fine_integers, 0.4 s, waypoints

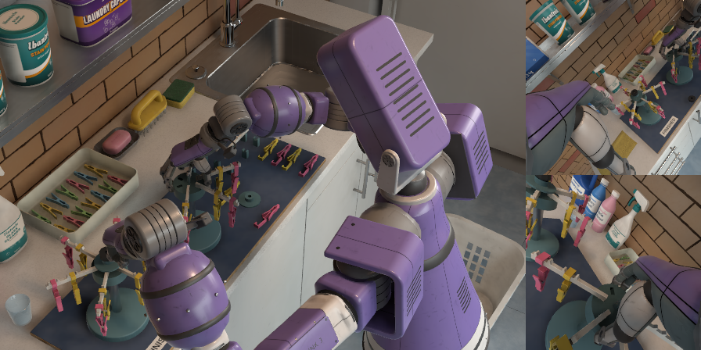R 529 -42 183, 0 0 -100, 88 47 0, 65, tips 16 6 125, 25 86 125, 6 86 125, -10 43 56. L 330 399 449, 0 0 -100, -92 39 0, 90, tips 15 6 124, 23 -99 125, 6 -99 125, -10 -40 66. Base. Camera -263 1072 1477, 35 -65 -68, -88 -48 1
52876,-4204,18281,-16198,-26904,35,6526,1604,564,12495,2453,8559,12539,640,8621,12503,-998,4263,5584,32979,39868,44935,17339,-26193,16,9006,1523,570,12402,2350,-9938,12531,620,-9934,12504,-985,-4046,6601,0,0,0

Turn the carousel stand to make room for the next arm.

52718,-4121,18695,-19876,-24309,1,5062,1979,5387,11283,2192,5930,12129,608,6290,11886,-994,4231,5598,32925,39888,44933,17339,-26191,17,9016,1519,561,12405,2352,-9902,12570,614,-9961,12574,-984,-4060,6631,3,-9,1
